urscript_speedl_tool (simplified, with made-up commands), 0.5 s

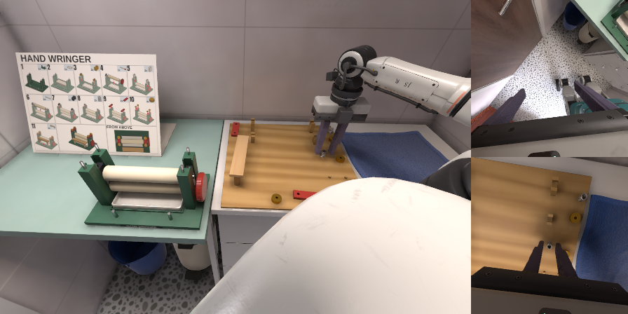R 274 419 498, 0 100 0, 100 0 -5, 31. L -388 158 -116, 0 100 0, 67 0 74, 128. Base. Head -48 42. Camera 1334, 0 67 74, 100 0 0

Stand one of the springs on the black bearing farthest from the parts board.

right: speedl(in_tool([0.000, 0.000, 0.000, 0.00, 0.00, 0.00]), a=5)
right: rq_move(243)
left: speedl(in_tool([0.000, 0.000, 0.000, 0.00, 0.00, 0.00]), a=5)
left: rq_move(0)
set_base([0.000, 0.000, 0.000])
set_head([0.00, 0.00])
